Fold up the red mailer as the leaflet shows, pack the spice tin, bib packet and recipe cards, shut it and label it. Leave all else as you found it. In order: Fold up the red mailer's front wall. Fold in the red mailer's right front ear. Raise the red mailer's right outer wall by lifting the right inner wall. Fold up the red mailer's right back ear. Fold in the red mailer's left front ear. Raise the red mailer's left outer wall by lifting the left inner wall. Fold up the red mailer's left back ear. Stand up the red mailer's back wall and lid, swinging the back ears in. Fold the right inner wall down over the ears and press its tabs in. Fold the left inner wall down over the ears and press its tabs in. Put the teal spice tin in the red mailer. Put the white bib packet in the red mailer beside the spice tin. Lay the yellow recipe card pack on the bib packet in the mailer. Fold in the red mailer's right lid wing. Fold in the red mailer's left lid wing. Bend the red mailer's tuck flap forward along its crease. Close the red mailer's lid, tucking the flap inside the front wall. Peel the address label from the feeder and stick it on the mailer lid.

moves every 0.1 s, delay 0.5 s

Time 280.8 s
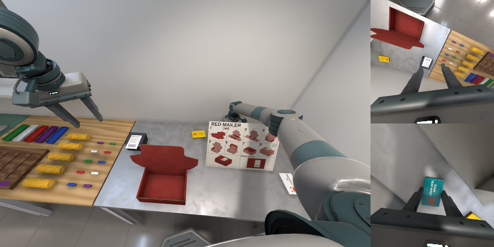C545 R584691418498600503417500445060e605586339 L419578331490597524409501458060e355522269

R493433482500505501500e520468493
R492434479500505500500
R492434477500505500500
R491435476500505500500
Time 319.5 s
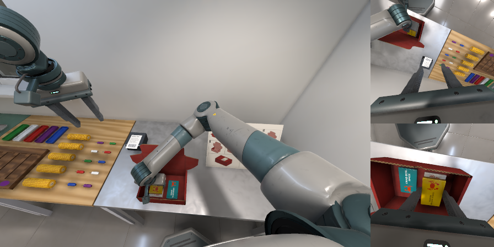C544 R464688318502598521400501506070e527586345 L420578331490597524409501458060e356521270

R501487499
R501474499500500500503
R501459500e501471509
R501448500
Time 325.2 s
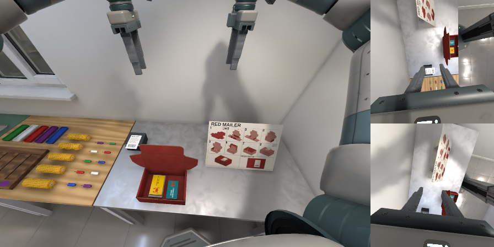C544 R550552388500600496498496400062e608509332 L460552374507600497498497400050e409507307

hold
B496506499
B488516498
B480528496
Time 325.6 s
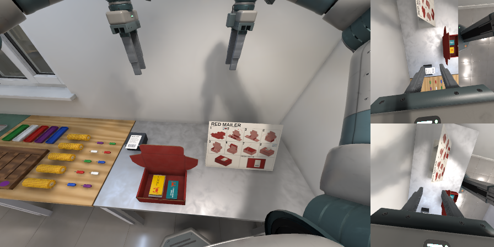C544 R550552387500600497498497400062e608509332 L459551374507600497498497400050e408507307

L493497491 B473537495
B468545494
B465549493
B464551493
B465549493
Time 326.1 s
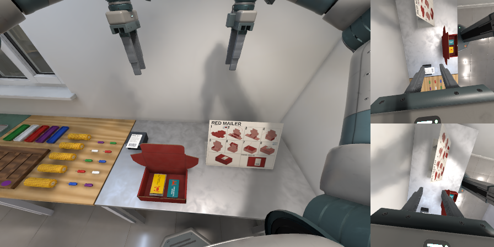C545 R549553386499600496498496400062e606509329 L459552373507600496498496400050e406506304

B469544494
R502501502 B474537494
B480528496
B488517498
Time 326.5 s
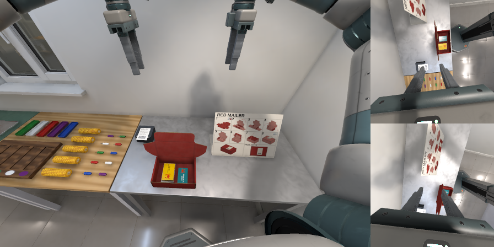C544 R549551387500600497498497400062e609509333 L459551374507600497498497400050e408507308

hold
hold
hold
hold
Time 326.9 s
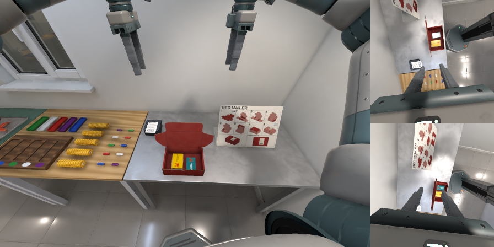C544 R550552388500600497498497400062e609509333 L459552375507600497498497400050e410507309

R499497495501500500500
hold
R496496494
hold
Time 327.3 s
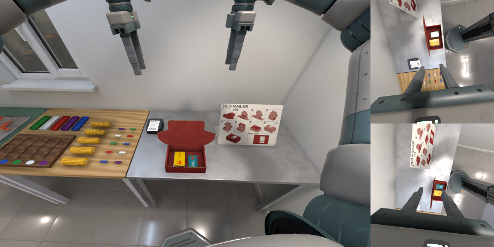C545 R550553388500600496498496400062e607509332 L459552375507600497498497400050e409507307

hold
hold
hold
hold
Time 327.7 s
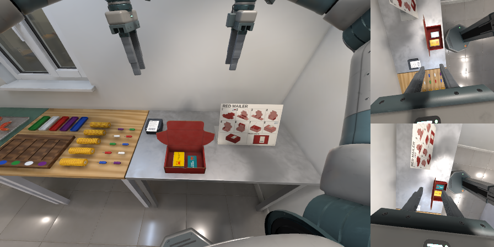C544 R550552387500600497498497400062e608509332 L459551374507600497498497400050e408506307

hold
R498499497 L498500497
R498503498e496506503 L499504498e504507503
R499509499e496511503 L499510499e504512503
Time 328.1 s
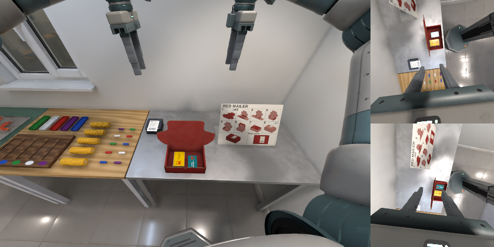C545 R550552387500600497498497400062e608509331 L459552374507600497498497400050e408507307

R500515499e496516502 L500515499e504518503
R500519499e496521502 L499519499e504522502
R499523498e496525502 L499523498e503527502
R499527497e497529503 L499527497e502530502
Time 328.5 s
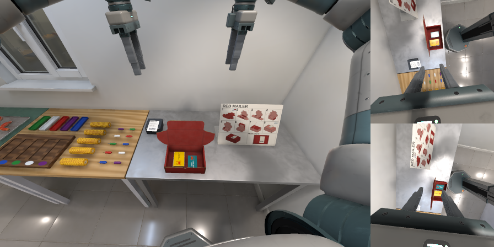C544 R550552387500600497498497400062e608509332 L459552374507600497498497400050e408507308

R498531497e498531503 L499531497e501532503
R499531498e498531503 L499531498e501532503
R499529499e498530503 L499530498e502531503
R499527499e497528503 L499527498e503529503
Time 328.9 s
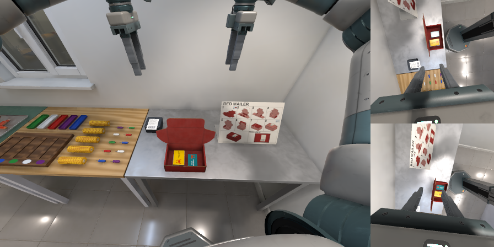C545 R550552388500600497498497400062e608509332 L459552374507600497498497400050e408507307

R499524498e496527503 L499525498e503528502
R499524498e496526502 L499524498e503528502
R499524498e497527502 L499525498e503528502
R499524498e497527502 L499525498e503528503
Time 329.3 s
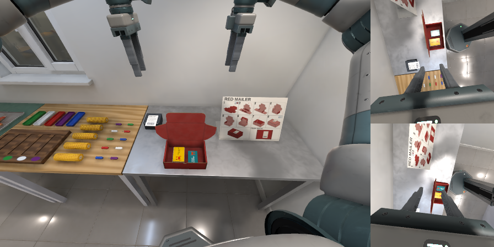C544 R550554388500600497498497400062e609510332 L459553374507600497498497400050e408508308

R499524498e497526502 L499524498e504527503
R499525498e497527502 L499525498e503528503
R499524498e497527502 L499525498e503528502
R499525498e497528503 L499526498e503529502
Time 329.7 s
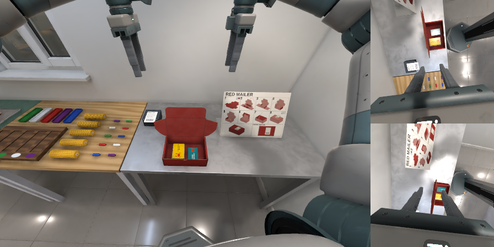C544 R550554388500600497498497400062e609510332 L459553374507600497498497400050e408507308

R499524498e496527502 L499525498e504528502
R499526498e496528502 L499525498e504529502
R499526498e497528502 L500526498e504530502
R499526498e497529502 L500526498e503530503
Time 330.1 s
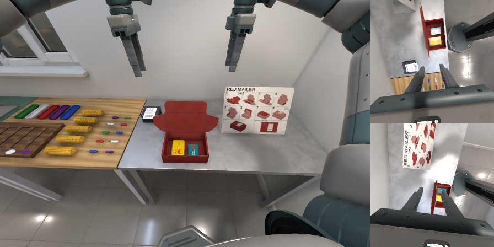C544 R550554388500600497498497400062e609510332 L459554374507600497498497400050e408508308

R499526499e497528503 L499526498e503529503
R500525499e497527503 L499526498e502528502
R499525498e497527502 L499525498e502528502
R499524498e497526502 L499524498e503528502
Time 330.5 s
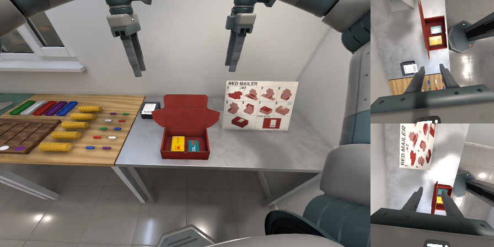C544 R550554388500600497498497400062e608510332 L459553374507600497498497400050e408507308

R499524498e497526502 L499524498e503528502
R499523498e497526502 L499524499e504528502
R499525498e497527502 L499526499e503528502
R499525498e497528502 L499526499e503528502
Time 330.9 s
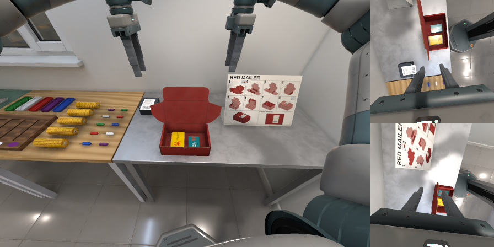C544 R550554388500600497498497400062e609510332 L459554374507600497498497400050e408508308

R499525499e497527502 L499525498e503528502
R500522499e496526502 L499522498e504527502
R499517499e495523502 L499517498e505524502
R499512498e496517502 L499512498e505518502
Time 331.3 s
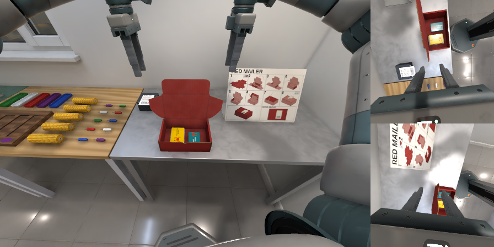C544 R550554388500600497498497400062e608510332 L459553374507600497498497400050e408507308

R499506498 L500507498e504511502
hold
hold
L499500498
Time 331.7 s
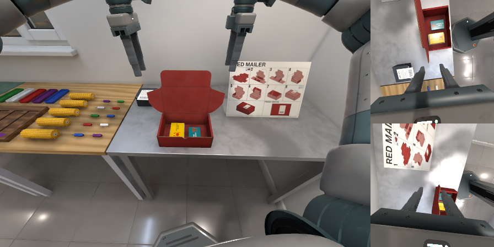C545 R550553388500600497498497400062e608509332 L459552374507600497498497400050e408507308

hold
hold
R488517508 L511517508
R479534516 L525532516501500499500
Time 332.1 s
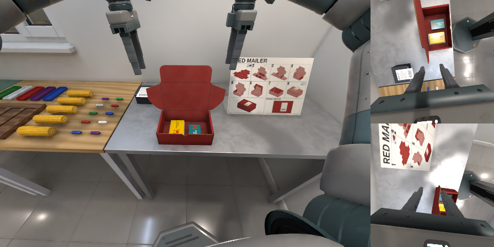C544 R550552388500600497498497400062e608509332 L459552374507600497498497400050e409507308

R480548516 L541537515500500494500
R489550509e498522511 L548531509500500489496
R497548498e508519504 L549527500500499484500
R499543492 L546529495501499483492
R499530493 L540535494500499483500
L534537497500500485500
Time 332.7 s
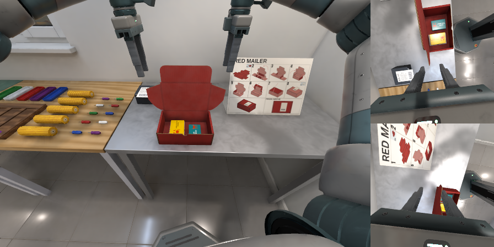C544 R546559391500600497498497400062e604513337 L464558378508600497498497400050e413511312

L523527498500500489500
L512513499
L503502498
R499498497
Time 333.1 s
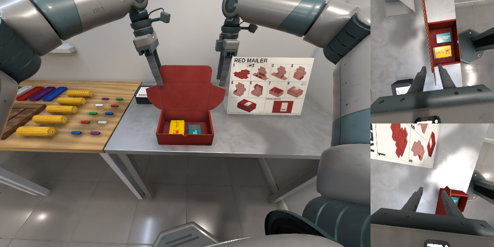C544 R544576391500600497498497400062e607519337 L481569379524597497498497400040e411521315

hold
hold
hold
R499499499 L499500499
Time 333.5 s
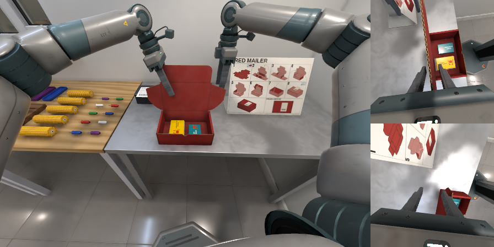C545 R544578391500600497498497400062e608520337 L489577378536593497498497400040e410527316

R499499499 L499500499
hold
L499499499
L499499499
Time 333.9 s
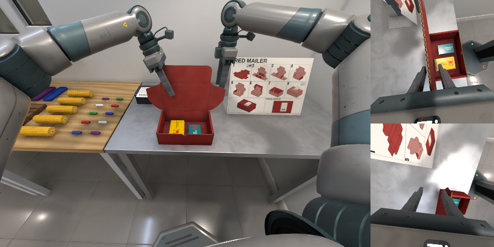C545 R544578391500600497498497400062e608520337 L489578378536593497498497400040e409528316

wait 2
R499498498502500500500 L499499497501500500460
R499497497503500500500 L499499496503500500500
hold
R500497495
R499499483
